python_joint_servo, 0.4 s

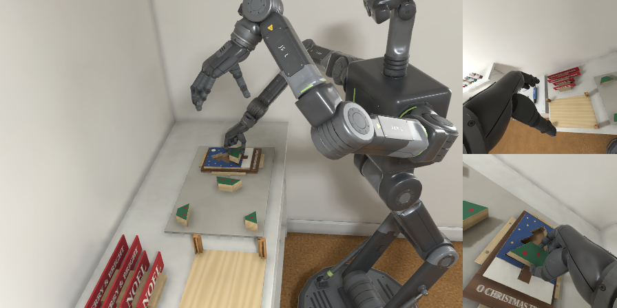R joints 19 84 -54 102 35 -30 74, 394 -479 63, 5 12 -99, 93 -36 0, 26, tips 15 19 124, 15 73 125, 6 46 62, -10 43 56, -22 42 51. L joints 113 20 -57 74 68 -112 46, 502 108 620, 0 0 -100, -100 0 0, 96, tips 15 12 123, 21 -106 124, 4 -106 125, -13 -107 122, -28 -104 102. Torso joints 387. Base. Camera 616 958 1040, -12 -82 -56, -98 20 -9
right.servo_j([0.324, 1.461, -0.939, 1.779, 0.609, -0.522, 1.294])
right.gripper.move(0.026)
right.move_thumb(0.015, 0.019, 0.124)
right.move_index(0.015, 0.073, 0.125)
right.move_middle(0.006, 0.046, 0.062)
right.move_ring(-0.010, 0.043, 0.056)
right.move_little(-0.022, 0.042, 0.051)
left.servo_j([1.980, 0.341, -0.996, 1.288, 1.191, -1.961, 0.806])
left.gripper.move(0.096)
left.move_thumb(0.015, 0.012, 0.123)
left.move_index(0.021, -0.106, 0.124)
left.move_middle(0.004, -0.106, 0.125)
left.move_ring(-0.013, -0.107, 0.122)
left.move_little(-0.028, -0.104, 0.102)
torso.move(0.387)
base.move(0.000, 0.000, 0.000)

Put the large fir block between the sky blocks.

right.servo_j([0.339, 1.414, -0.933, 1.801, 0.535, -0.662, 1.288])
right.gripper.move(0.010)
right.move_thumb(0.016, 0.028, 0.122)
right.move_index(0.016, 0.064, 0.124)
right.move_ring(-0.011, 0.043, 0.056)
right.move_little(-0.021, 0.042, 0.051)
